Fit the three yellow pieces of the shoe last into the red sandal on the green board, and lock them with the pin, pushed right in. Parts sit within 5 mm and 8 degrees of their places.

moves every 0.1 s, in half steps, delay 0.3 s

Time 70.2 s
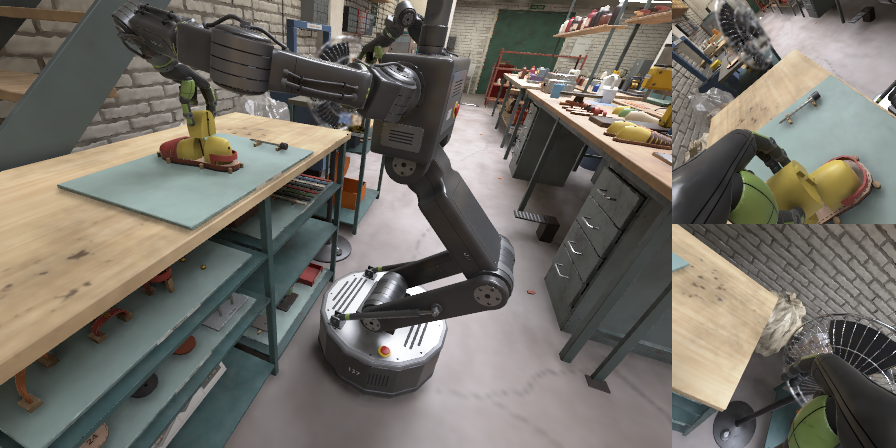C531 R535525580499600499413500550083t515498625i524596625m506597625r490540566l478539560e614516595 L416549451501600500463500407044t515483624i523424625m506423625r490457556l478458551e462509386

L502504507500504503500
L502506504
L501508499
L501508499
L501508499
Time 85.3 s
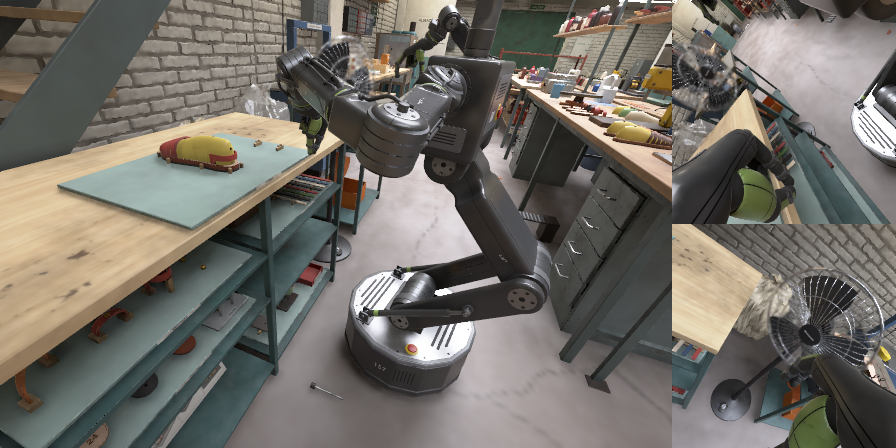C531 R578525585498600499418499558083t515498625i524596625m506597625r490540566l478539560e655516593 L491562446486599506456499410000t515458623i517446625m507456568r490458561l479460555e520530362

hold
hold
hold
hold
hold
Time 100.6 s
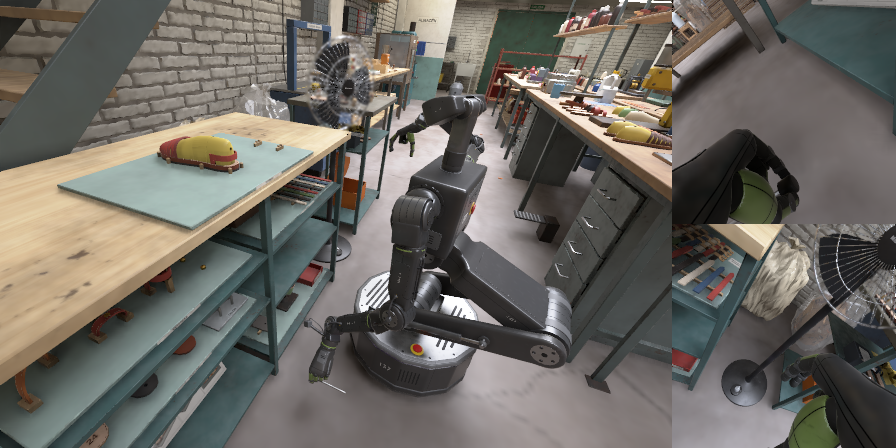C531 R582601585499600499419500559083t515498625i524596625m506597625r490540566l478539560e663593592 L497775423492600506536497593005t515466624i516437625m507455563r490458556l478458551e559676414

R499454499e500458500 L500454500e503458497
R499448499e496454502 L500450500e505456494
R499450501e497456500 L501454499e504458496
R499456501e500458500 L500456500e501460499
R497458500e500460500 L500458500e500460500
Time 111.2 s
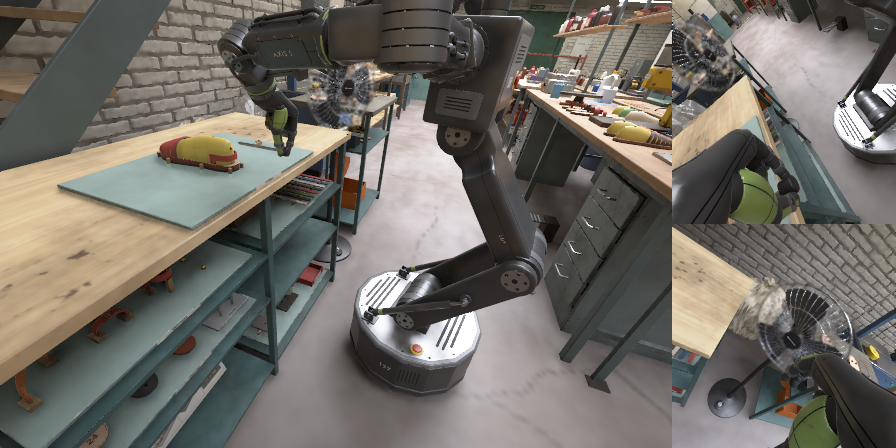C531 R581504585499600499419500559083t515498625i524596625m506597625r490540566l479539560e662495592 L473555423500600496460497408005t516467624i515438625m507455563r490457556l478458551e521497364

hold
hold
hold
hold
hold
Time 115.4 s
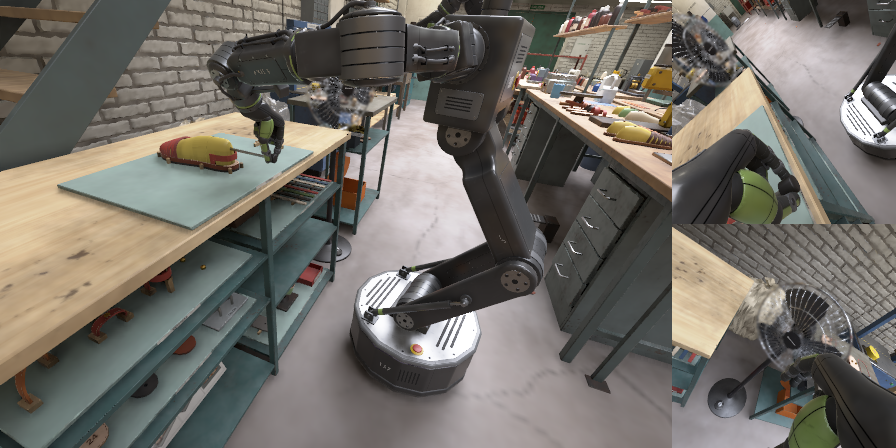C531 R582504585499600499419500559083t515498625i524596625m506597625r490540566l479539560e662495592 L464564432499600497458497409005t516467624i515438625m507455563r490457556l478458551e511502371

L489496506
L489496506
L489498506
L489498506
L489498506
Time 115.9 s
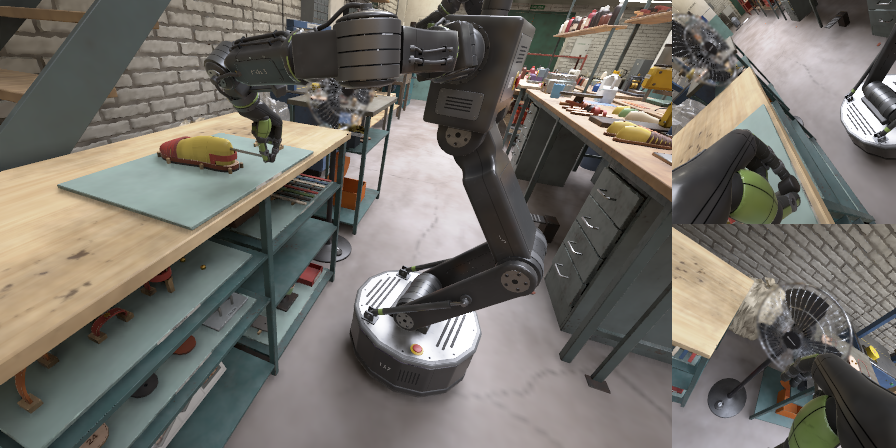C531 R582504585499600499419500559083t515498625i524596625m506597625r490540566l478539560e662495592 L463563432499600497458497409005t516467624i515438625m507455563r490457556l478458551e510503372

hold
L490498505
L492496506
hold
hold
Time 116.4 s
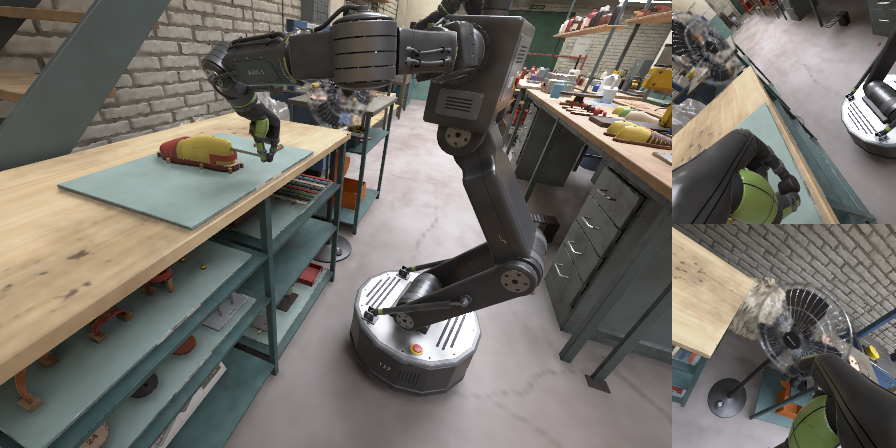C531 R582504585499600499419500559083t515498625i524596625m506597625r490540566l479539560e662495592 L461564433499600497458497409005t516467624i515438625m507455563r490457556l478458551e508503373

L482498511
L469498515
L461498518
L456498521
L454498523
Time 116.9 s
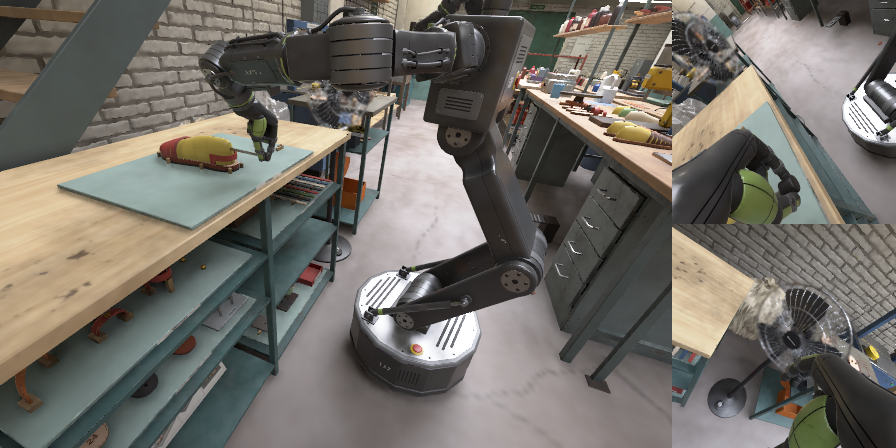C531 R582504585499600499419500559083t515498625i524596625m506597625r490540566l479539560e662495592 L459563434499600497458497409005t516467624i515438625m507455563r490457556l478458551e507504374

L454498523
L456498521
L456498521t501466484
L456498521
L457498520
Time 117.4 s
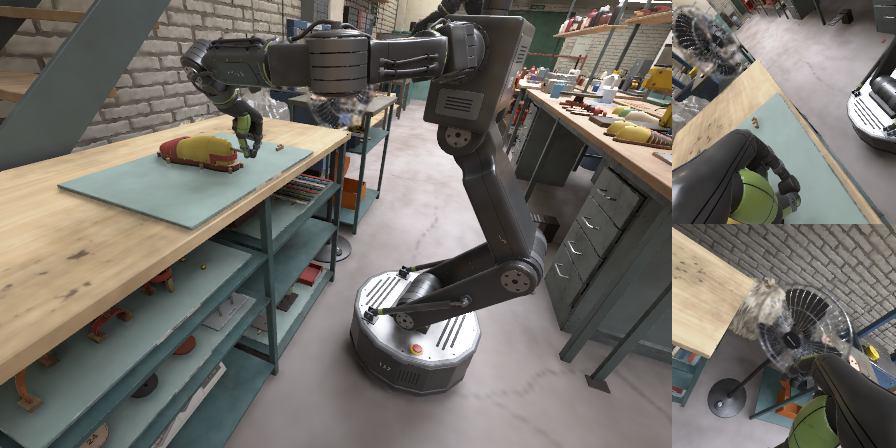C531 R582504585499600499419500559083t515498625i524596625m506597625r490540566l479539560e662495592 L449563439499600497458497409005t516467624i515438625m507455563r490457556l478458551e500508382

L464498518
L472498515
L478498512
L482496511
L488498508
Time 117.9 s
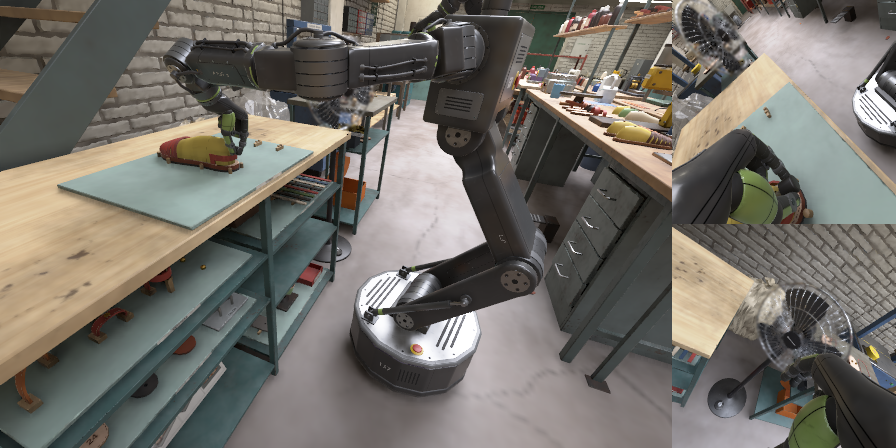C531 R582504585499600499419500559083t515498625i524596625m506597625r490540566l478539560e662495592 L439564442499600497458497409005t516467624i515438625m507455563r490457556l478458551e493511392

L489498506
hold
hold
L494496503t500474489i505527488
L500496500501500501500t500491497i502510497
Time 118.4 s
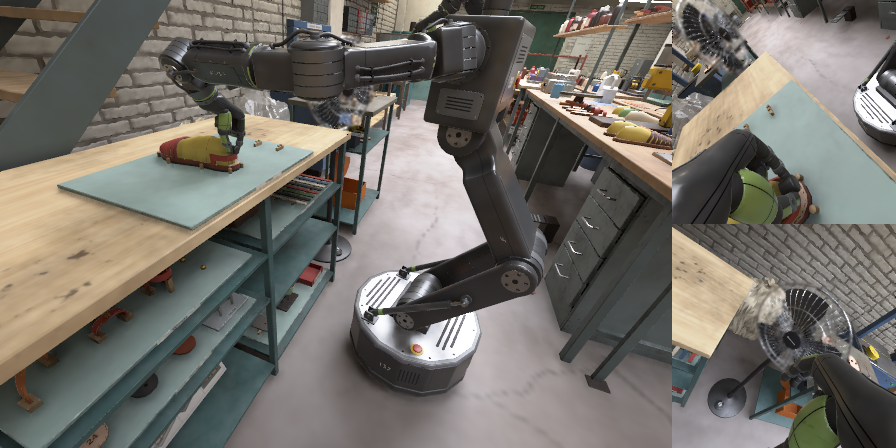C531 R582504585499600499419500559083t515498625i524596625m506597625r490540566l479539560e662495592 L437563443499600497458497409005t517467624i515438625m507455563r490457556l478458551e491511395

Lt500501500i500499500
L501494501
L513482495t499502500i499497500
L529466489t499500500i500499500
L542440484t500510500i500492500m500501502r500501502l500501501
L546420483t499521500i500480500m500501506r500500504l500502504
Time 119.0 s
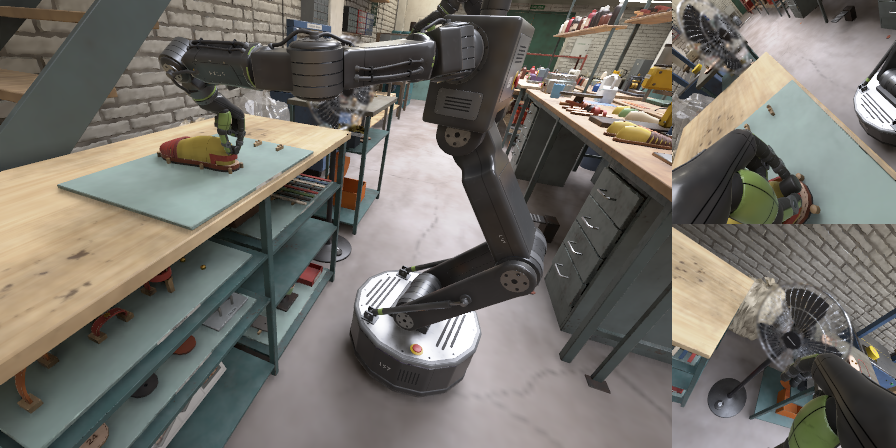C531 R581504585499600499419500559083t515498625i524596625m506597625r490540566l479539560e662495592 L437563443499600498458497409009t517470625i515436625m507455563r490457556l478458551e492510393

L543410483i500483500m500500507r500501503l501502506
L538414486m500500506r500502506l501501504
L529430489m499500506r500501505
L518452495r500501505l500500502
L508476497r500500502
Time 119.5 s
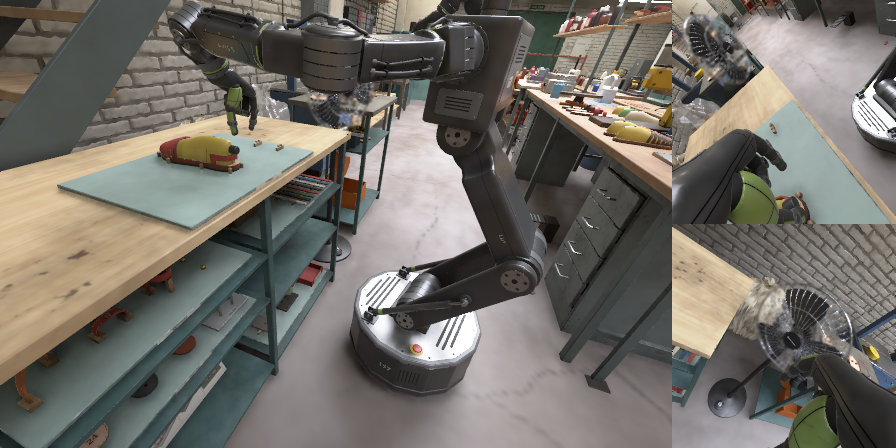C531 R581504585499600499419500559083t515498625i524596625m506597625r490540566l479539560e662495592 L447547439498600498458497409034t516486625i515419625m507456568r490458559l478460554e498506384

L503492500m500500501r500500502
Ll501500501
Ll501500501
hold
Ll500501501
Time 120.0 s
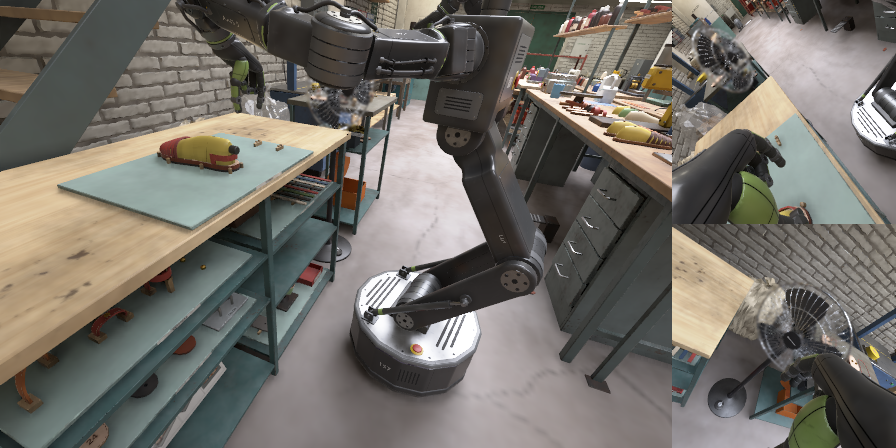C531 R581504585499600499419500559083t515498625i524596625m506597625r490540566l478539560e662495592 L451536438499600498458497409039t515491624i515416625m506456574r490460565l478460558e500503381

hold
hold
hold
hold
hold
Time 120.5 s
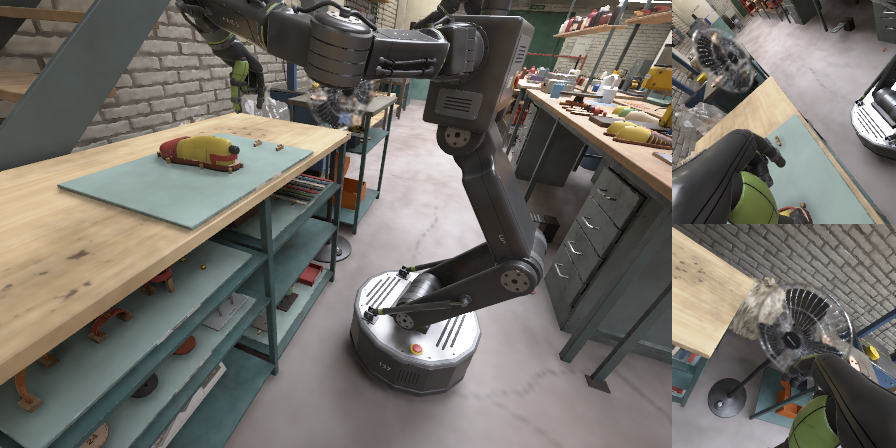C531 R581504585499600499419500559083t515498625i524596625m506597625r490540566l478539560e662495592 L451536438499600498458497409039t515491624i515416625m506456574r490460566l478461559e500503381

hold
hold
hold
hold
hold
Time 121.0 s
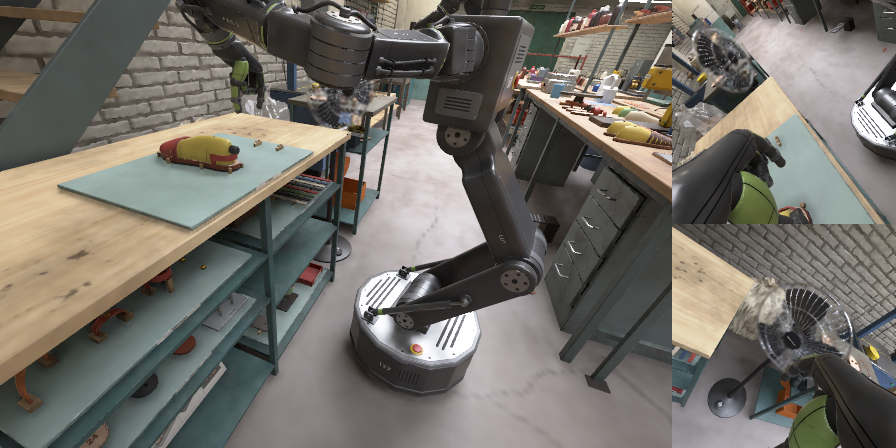C531 R581504585499600499419500559083t515498625i524596625m506597625r490540566l479539560e662495592 L451536438499600498458497409039t515491624i515416625m506456574r490460566l478461559e500503381

done
